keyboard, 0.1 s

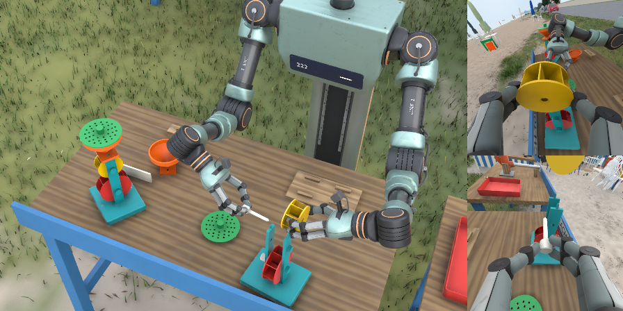R 14 1178 943, 68 51 -54, -53 -17 -83, 11, tips 0 -15 145, 12 14 147, -12 13 146. L 141 1081 827, -83 38 40, 52 26 82, 51, tips 0 38 145, 12 -25 146, -12 -34 146. Base. Camera 2153, -1 72 69, 100 1 0

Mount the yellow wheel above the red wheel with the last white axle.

R> a2 f7 s4 x11 L> a6 f5 w4 x14
